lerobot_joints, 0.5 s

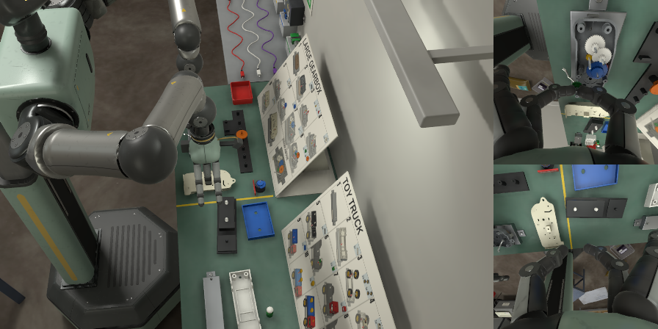R joints 125 35 -118 128 -69 17 -91, 419 -164 175, 1 -3 -100, 1 -100 3, 24, tips 0 -21 145, 23 102 129, 0 20 146, -23 103 129. L joints 107 35 -120 129 -54 3 -2, 373 94 69, -8 -20 -98, 100 -4 -7, 1, tips 0 11 129, 23 -97 133, 0 -7 130, -23 -100 132. Torso joints 701. Base. Camera 445 -957 1251, 6 60 -80, 99 -10 0
{"right_j1.pos": 125.3, "right_j2.pos": 34.9, "right_j3.pos": -118.4, "right_j4.pos": 128.4, "right_j5.pos": -68.9, "right_j6.pos": 17.2, "right_j7.pos": -91.4, "right_grip.pos": 19, "right_thumb_x.pos": 0.0, "right_thumb_y.pos": -21.3, "right_thumb_z.pos": 144.9, "right_index_x.pos": 23.0, "right_index_y.pos": 102.5, "right_index_z.pos": 129.0, "right_middle_x.pos": 0.0, "right_middle_y.pos": 20.0, "right_middle_z.pos": 146.5, "right_ring_x.pos": -23.0, "right_ring_y.pos": 102.7, "right_ring_z.pos": 129.0, "left_j1.pos": 106.8, "left_j2.pos": 35.3, "left_j3.pos": -119.7, "left_j4.pos": 129.1, "left_j5.pos": -54.3, "left_j6.pos": 3.1, "left_j7.pos": -1.6, "left_grip.pos": 1, "left_thumb_x.pos": 0.0, "left_thumb_y.pos": 11.4, "left_thumb_z.pos": 128.7, "left_index_x.pos": 23.0, "left_index_y.pos": -96.8, "left_index_z.pos": 133.2, "left_middle_x.pos": 0.0, "left_middle_y.pos": -7.4, "left_middle_z.pos": 130.5, "left_ring_x.pos": -23.0, "left_ring_y.pos": -99.9, "left_ring_z.pos": 131.7, "t1.pos": 701.1, "forward.pos": 0.0, "left.pos": 0.0, "turn_left.pos": 0.0}

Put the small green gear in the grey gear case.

{"right_j1.pos": 125.3, "right_j2.pos": 34.9, "right_j3.pos": -118.4, "right_j4.pos": 128.4, "right_j5.pos": -68.9, "right_j6.pos": 17.2, "right_j7.pos": -91.4, "right_grip.pos": 19, "right_thumb_x.pos": 0.0, "right_thumb_y.pos": -21.0, "right_thumb_z.pos": 144.8, "right_index_x.pos": 23.0, "right_index_y.pos": 102.3, "right_index_z.pos": 129.3, "right_middle_x.pos": 0.0, "right_middle_y.pos": 20.1, "right_middle_z.pos": 146.4, "right_ring_x.pos": -23.0, "right_ring_y.pos": 102.5, "right_ring_z.pos": 129.7, "left_j1.pos": 106.1, "left_j2.pos": 35.9, "left_j3.pos": -120.1, "left_j4.pos": 128.6, "left_j5.pos": -53.8, "left_j6.pos": 2.7, "left_j7.pos": -2.8, "left_grip.pos": 0, "left_thumb_x.pos": 0.0, "left_thumb_y.pos": 10.0, "left_thumb_z.pos": 128.0, "left_index_x.pos": 23.0, "left_index_y.pos": -96.5, "left_index_z.pos": 133.5, "left_middle_x.pos": 0.0, "left_middle_y.pos": -6.7, "left_middle_z.pos": 130.0, "left_ring_x.pos": -23.0, "left_ring_y.pos": -100.7, "left_ring_z.pos": 131.1, "t1.pos": 701.1, "forward.pos": 0.0, "left.pos": 0.1, "turn_left.pos": 0.0}
